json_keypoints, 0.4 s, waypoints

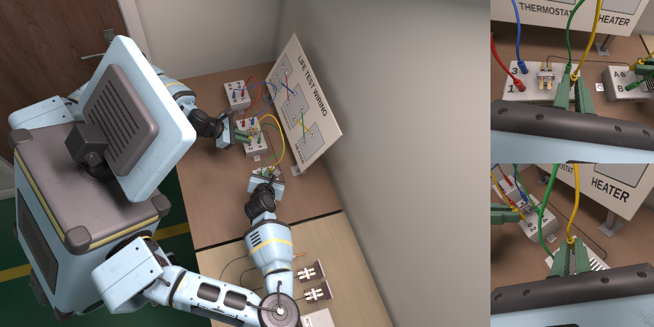R 556 -174 91, 67 49 -56, 59 -81 1, 10. L 571 -22 93, 69 -44 -57, -54 -84 -1, 10. Base. Camera 152 -481 1169, 30 32 -90, 79 -61 4
{"right": {"points": [475.7, -232.2, 157.8, 547.4, -161.9, 90.4, 565.1, -186.1, 90.6]}, "left": {"points": [488.5, 30.8, 162.1, 563.1, -34.9, 93.3, 579.4, -9.8, 93.5]}, "base": [0.0, 0.0, 0.000]}

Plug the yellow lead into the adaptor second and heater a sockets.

{"right": {"points": [477.0, -232.2, 143.4, 551.9, -165.9, 76.3, 563.7, -182.1, 76.5]}, "left": {"points": [489.9, 30.4, 147.9, 566.9, -30.7, 78.3, 577.7, -13.9, 78.5]}}
